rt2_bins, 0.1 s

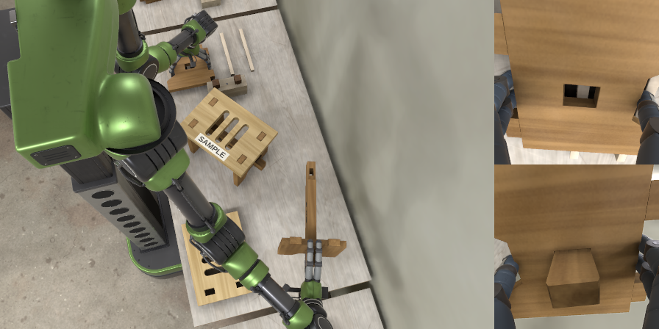R 417 -424 251, 31 95 0, -1 0 100, 124, tips 0 -73 146, 12 69 147, -12 68 147. L 226 404 30, 0 0 -100, -100 1 0, 126, tips 0 76 145, 12 -70 146, -12 -70 147. Base. Camera 170 -599 1535, 10 34 -93, 97 -26 1

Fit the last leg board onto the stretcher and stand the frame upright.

0 128 128 128 128 128 128 34 128 128 128 128 128 128 128 128 128 128 128 132 128 126 128 32 128 121 129 128 134 129 128 134 129 128 128 128
